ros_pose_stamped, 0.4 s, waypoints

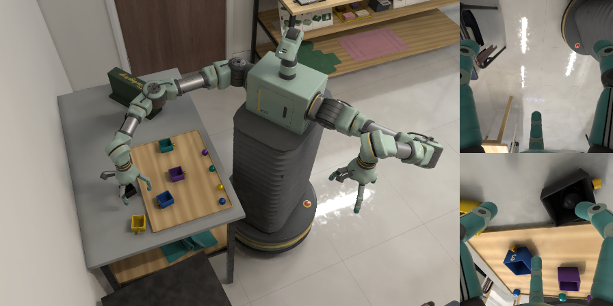R 634 -330 58, 3 14 -99, -97 -24 -7, 106, tips 0 -61 147, 53 31 147, -52 30 147. L 300 428 309, 0 0 -100, 0 -100 0, 142, tips 0 82 147, 71 -41 147, -71 -41 147. Base. Camera 1170 497 1467, -52 -34 -79, -56 83 1
right_pose: {position: {x: 0.6340, y: -0.3304, z: 0.0577}, orientation: {x: -0.788, y: 0.612, z: 0.029, w: 0.065}}
right_gripper: {position: 0.1059}
right_thumb: {thumb_x: 0.0000, thumb_y: -0.0612, thumb_z: 0.1466}
right_index: {index_x: 0.0528, index_y: 0.0306, index_z: 0.1467}
right_middle: {middle_x: -0.0524, middle_y: 0.0304, middle_z: 0.1470}
left_pose: {position: {x: 0.3000, y: 0.4277, z: 0.3089}, orientation: {x: 1.000, y: 0.000, z: 0.000, w: 0.001}}
left_gripper: {position: 0.1421}
left_thumb: {thumb_x: 0.0000, thumb_y: 0.0820, thumb_z: 0.1466}
left_index: {index_x: 0.0711, index_y: -0.0410, index_z: 0.1465}
left_middle: {middle_x: -0.0711, middle_y: -0.0410, middle_z: 0.1465}
base: {forward: 0.0000, left: 0.0000, turn_left: 0.000}

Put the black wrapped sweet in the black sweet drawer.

right_pose: {position: {x: 0.6376, y: -0.3286, z: 0.0474}, orientation: {x: -0.787, y: 0.612, z: 0.029, w: 0.067}}
right_gripper: {position: 0.1064}
right_thumb: {thumb_x: 0.0000, thumb_y: -0.0614, thumb_z: 0.1466}
right_index: {index_x: 0.0531, index_y: 0.0308, index_z: 0.1466}
right_middle: {middle_x: -0.0528, middle_y: 0.0305, middle_z: 0.1469}
left_pose: {position: {x: 0.2999, y: 0.4274, z: 0.3090}, orientation: {x: 1.000, y: 0.000, z: -0.001, w: 0.001}}
